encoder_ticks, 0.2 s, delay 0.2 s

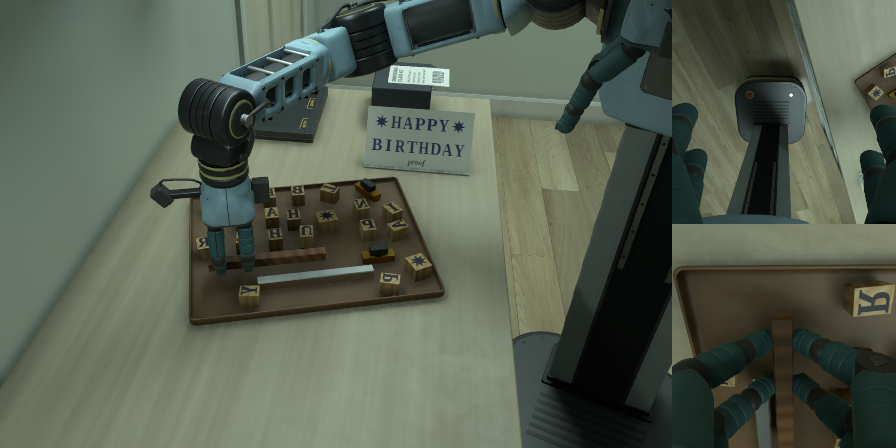R joints 37 65 -28 76 -112 95 -39, 473 -517 42, 0 0 -100, -79 -61 0, 8, tips 19 -13 129, 19 11 130, -19 12 130, -19 -12 130. L joints 125 -1 -93 71 -55 98 -16, 404 -80 326, 0 0 -100, 0 -100 0, 112, tips 19 66 131, 19 -66 131, -19 -66 131, -19 66 131. Torso joints 647. Base. Camera 1010 -82 629, -70 -37 -61, -47 88 1
2464,2786,1730,2908,768,3130,1600,8,19,-13,129,19,11,130,-19,12,130,-19,-12,130,3472,2035,989,2856,1417,3161,1861,112,19,66,131,19,-66,131,-19,-66,131,-19,66,131,647,0,0,2048

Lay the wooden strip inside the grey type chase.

2416,2891,1787,2983,856,3160,1683,0,19,5,121,19,-17,113,-19,-17,112,-19,18,112,3473,2035,989,2856,1418,3160,1862,112,19,66,131,19,-66,131,-19,-66,131,-19,66,131,647,0,0,2048
